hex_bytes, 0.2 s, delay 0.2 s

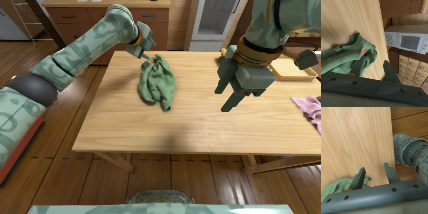R 173 254 206, -1 100 -1, 0 -1 -100, 54. L -50 291 517, 33 72 61, 48 -69 55, 52. Base. Head 0 55. Camera 410, 0 82 57, 100 0 0

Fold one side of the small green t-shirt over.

7627B682880080080083181777975A93D84270C7EF800800800800800
